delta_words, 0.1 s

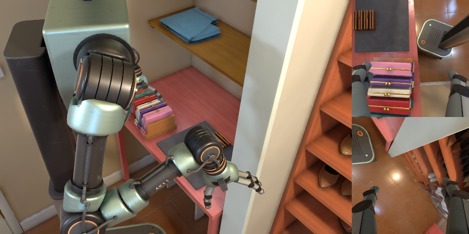R 157 787 565, 40 91 7, 91 -41 11, 126, tips 0 -75 146, 12 74 147, -12 74 147. L -142 997 1198, 20 95 -25, -87 5 -49, 126, tips 0 86 139, 12 -84 140, -12 -84 141. Base. Camera 1185, 0 66 75, 100 0 0

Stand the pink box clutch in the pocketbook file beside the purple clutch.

done
